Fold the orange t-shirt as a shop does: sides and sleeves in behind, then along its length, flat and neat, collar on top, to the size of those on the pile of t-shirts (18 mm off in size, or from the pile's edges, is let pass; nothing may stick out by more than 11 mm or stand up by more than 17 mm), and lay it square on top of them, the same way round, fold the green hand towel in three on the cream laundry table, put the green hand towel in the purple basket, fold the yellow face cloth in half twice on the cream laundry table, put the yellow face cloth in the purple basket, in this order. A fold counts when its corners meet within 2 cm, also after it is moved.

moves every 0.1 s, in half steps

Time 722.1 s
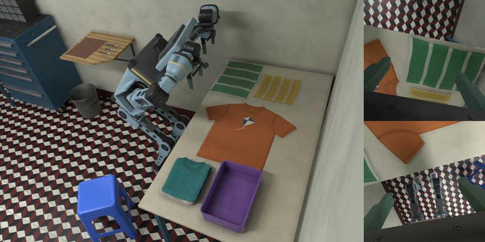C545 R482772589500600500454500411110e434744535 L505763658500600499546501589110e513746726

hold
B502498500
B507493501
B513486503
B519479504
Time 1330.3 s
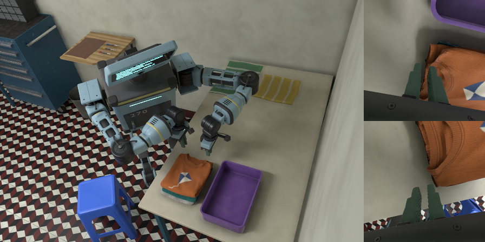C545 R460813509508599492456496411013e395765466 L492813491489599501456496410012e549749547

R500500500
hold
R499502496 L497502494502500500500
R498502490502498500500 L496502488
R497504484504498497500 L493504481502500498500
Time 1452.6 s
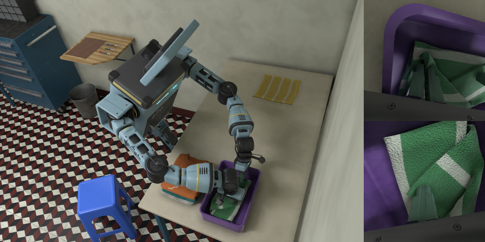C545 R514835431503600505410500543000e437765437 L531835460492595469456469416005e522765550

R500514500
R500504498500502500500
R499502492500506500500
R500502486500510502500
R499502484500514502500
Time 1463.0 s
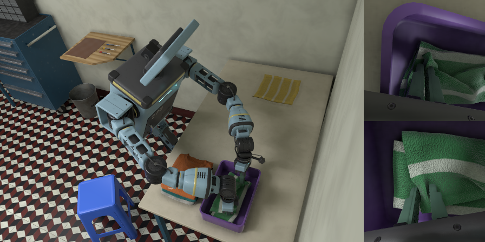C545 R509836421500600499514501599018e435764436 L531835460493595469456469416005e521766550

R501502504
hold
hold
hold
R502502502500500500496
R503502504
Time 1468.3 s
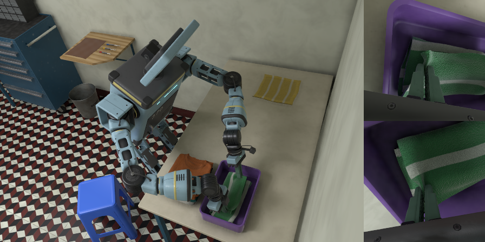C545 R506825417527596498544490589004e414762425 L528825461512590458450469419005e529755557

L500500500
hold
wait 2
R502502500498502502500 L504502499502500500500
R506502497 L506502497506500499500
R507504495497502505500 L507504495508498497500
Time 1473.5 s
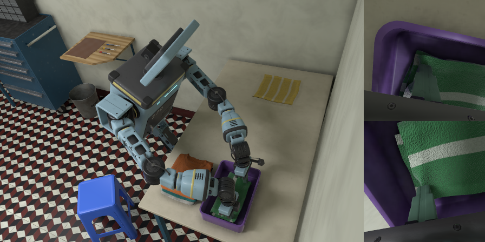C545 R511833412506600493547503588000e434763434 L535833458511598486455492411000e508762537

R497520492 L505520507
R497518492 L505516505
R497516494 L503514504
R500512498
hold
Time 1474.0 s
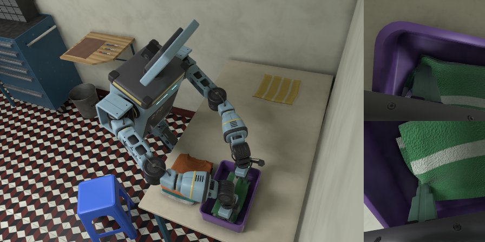C545 R510836411506600493547503588000e434765435 L536835459511598486455492411000e508763538

hold
R500504498
R498494498 L503498504
R498484498 L501486504
R496472501 L499472504
R494460503 L494462503
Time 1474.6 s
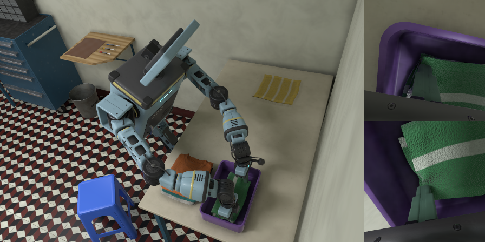C545 R510833411506600493547503588000e433764434 L536832459511598486455492411000e511761540

R491454510 L488456502
R492458513 L484458499
R495474509 L489474498
L496492499
L500500500
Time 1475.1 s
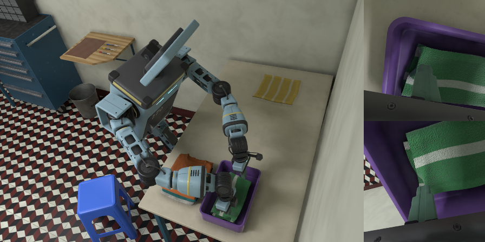C545 R509824413506600493547503588000e430760431 L533824459511598486455492411000e514756541

hold
hold
hold
R504512489507500507500 L513512508497500509500
R507524483514500512500 L527522516492502515500
R512530486512500510500 L530528511494502513500
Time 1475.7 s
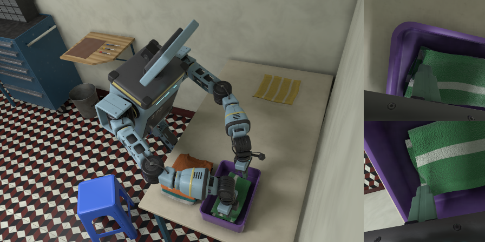C545 R509827411501600498547501588000e435761435 L536826461505598484456488411000e517758544

R513526490 L520526501
R507524495 L505524493
R504520499 L499518492
R505518505 L495518493
R505518507 L497518492
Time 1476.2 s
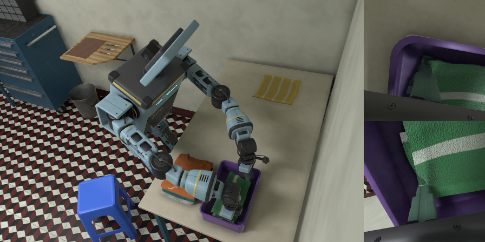C545 R511833411500600500547500589000e442764441 L538832460503598483455486412000e512762541

R503518506 L497518492
R503516504 L497518494
R500516502 L500512498
R500514500 L500508498
R497512496 L503506504
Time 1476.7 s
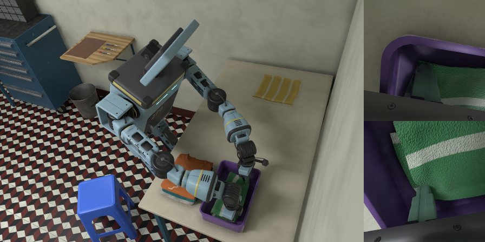C545 R512836412500600500547500588000e443765442 L538836459503598483455486412000e507764537

R495508493 L503504506
R492508489 L508504509
R492510491 L507504507
R495508495 L505506507
hold
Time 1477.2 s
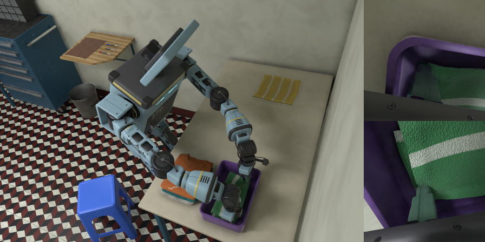C545 R512836410500600500546500589000e443765442 L538836460503598482455485412000e511764540

hold
hold
R497496494 L505496503
R497484494 L505482503
R497470496 L502468502
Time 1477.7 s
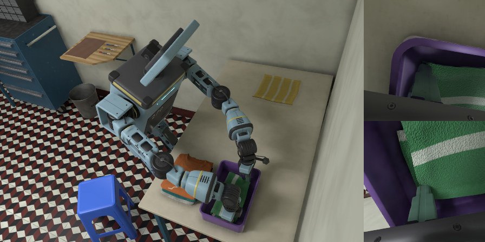C545 R511834410500600500547500588000e442764441 L539833461503598483455486412000e513763541

R500456500 L500456500
R506446501 L503448495
R510448500 L507448491
R508468501 L505468493
L502490498
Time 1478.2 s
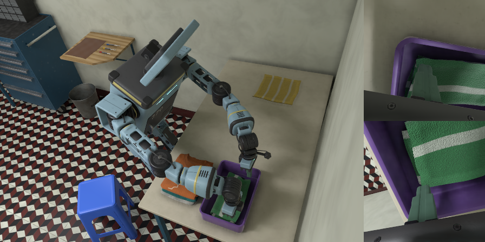C545 R513823410500600500547500588000e442759440 L540822459503598483455486412000e514757541

hold
hold
R500482502 L501484504
R501462506 L500464510
R500444512 L503444518
R497438519 L502438522
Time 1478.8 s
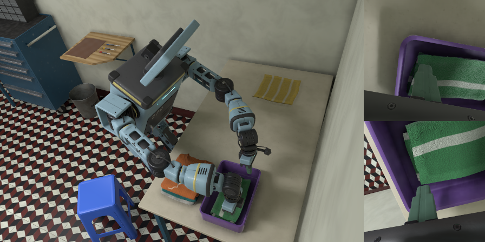C545 R513816411500600500547500588000e440755438 L540815461503598483455486412000e519753545

R496446525 L506448523
R498464535502500500510 L510468525502502500510
R498480547502502500508 L515484528506504499508
R496486561502502500510 L517490530506504499507
R492492574502502500500e477494485 L519496529506504501500
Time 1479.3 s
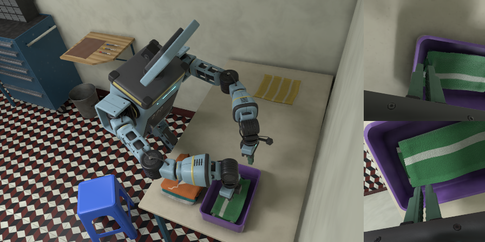C545 R512806422500600501548499588010e435752433 L543807468503599485454489412007e526747552

R491492583502504500504 L521496529506504501506
R493494590 L523496529506504499500
R495496594502502500503 L521498529506504499504
R495496596502502500500 L523498529506504501500
R495496596502502500504 L523498529506504501504
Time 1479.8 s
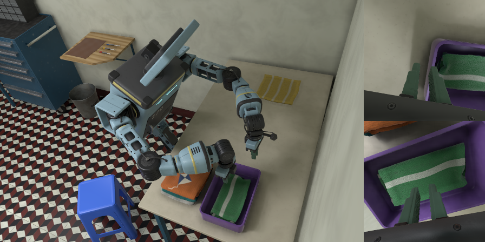C545 R510805447501600502550498587017e433751432 L549806477503600491450493413017e529746556

R499500593502502500500 L521500527506504499500
R504502588502502500500 L520500525506502499500
R506502584502502500500 L520500521506502499500
R507502580502502500504 L520502521504502499504
R509504580502502500500 L520504521504502499500
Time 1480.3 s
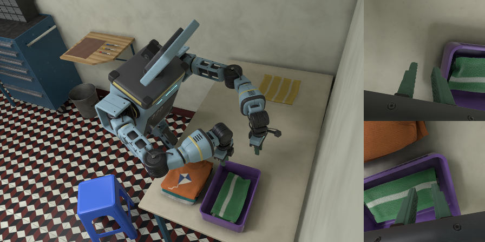C545 R510805471502600503552497586025e439752436 L554806483503600496448498415025e531746559

R509506580 L520506521
R511508579 L519508519502502500500
R511510581502502500504 L519508519504502501504
R513510581 L519510519
R515512579500502500503 L519510519504500499500
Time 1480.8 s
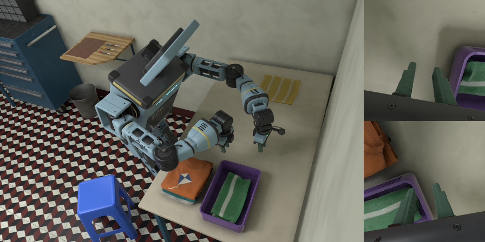C545 R513807493502600504553495585029e449754446 L559808489502600499447500415029e533747562

R515514581 L519512519504502499500
R515516581 L519512515504502499505
R519518580502502500500 L519514515
R521518578502502500504 L519516515504502499500
R520518574 L516516514
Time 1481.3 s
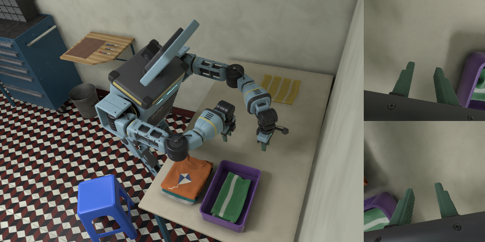C545 R518811515502600504554495584036e460757460 L565811494503600503446504416034e533748563

R517518564 L514512510502500500500
R514514550500502498500 L511510508502500500500
R512510535 L509508507502500500503
R505504517
hold
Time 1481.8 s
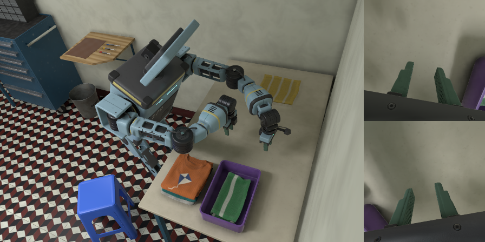C545 R521814528503600504555495583036e464759470 L567814496503600504446505416037e533750562

R500500500
hold
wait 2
B500501500
B500503500
B500507501
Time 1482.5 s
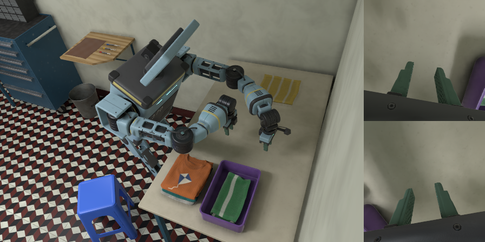C545 R521814528503600504555495583036e465759471 L568814496503600504445505416037e534750563

B499510502
B499514502
B499517503
B499520503
B499523504
